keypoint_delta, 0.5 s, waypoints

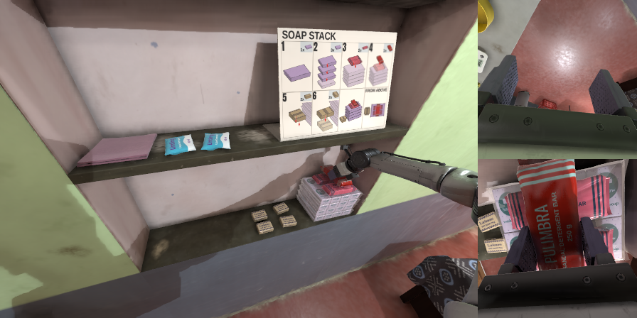R 475 484 603, -11 87 49, 98 0 22, 56. L -506 305 -110, 0 100 0, 74 0 67, 94. Head -42 33. Camera 715, 0 54 84, 100 0 0

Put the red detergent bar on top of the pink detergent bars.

R500512499513499504487499498 L500500500
